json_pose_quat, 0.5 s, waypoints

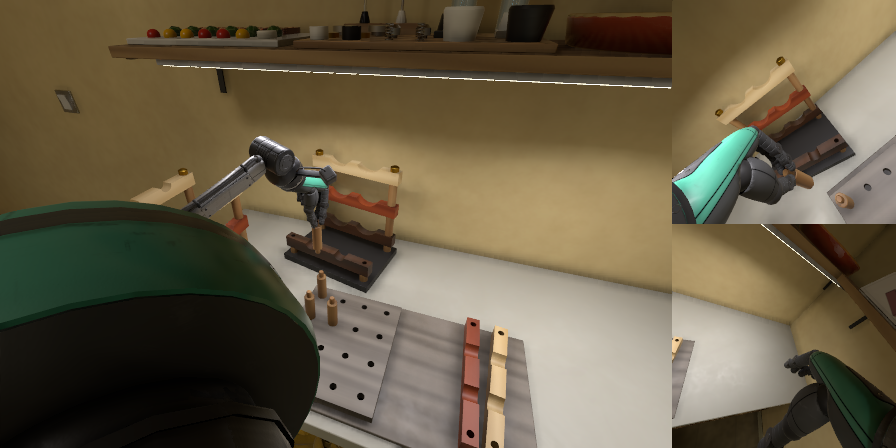R 464 -92 424, 0 0 -100, 100 0 0, 96, tips 15 -12 123, 21 106 124, 4 106 125, -13 107 122, -28 104 102. L 369 615 223, 3 1 -100, -88 -47 -3, 4, tips 15 -35 124, 24 -52 126, 6 -55 125, -10 -41 59, -21 -40 54. Base. Head 56 33. Camera 57 74 618, 47 69 -55, 82 -57 -1
{"right": {"position": [0.464, -0.092, 0.424], "rotation": [0.001, -0.707, -0.707, -0.001], "gripper": 0.096, "thumb": [0.015, -0.012, 0.123], "index": [0.021, 0.106, 0.124], "middle": [0.004, 0.106, 0.125], "ring": [-0.013, 0.107, 0.122], "little": [-0.028, 0.104, 0.102]}, "left": {"position": [0.369, 0.615, 0.223], "rotation": [0.014, -0.856, 0.516, -0.009], "gripper": 0.004, "thumb": [0.015, -0.035, 0.124], "index": [0.024, -0.052, 0.126], "middle": [0.006, -0.055, 0.125], "ring": [-0.010, -0.041, 0.059], "little": [-0.021, -0.040, 0.054]}, "base": [0.000, 0.000, 0.000], "head": [0.969, 0.570]}

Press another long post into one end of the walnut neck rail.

{"right": {"position": [0.464, -0.092, 0.423]}, "left": {"position": [0.382, 0.728, 0.198], "rotation": [0.018, -0.917, 0.399, -0.009], "gripper": 0.000, "thumb": [0.016, -0.041, 0.122], "index": [0.023, -0.049, 0.125], "middle": [0.007, -0.052, 0.124]}}
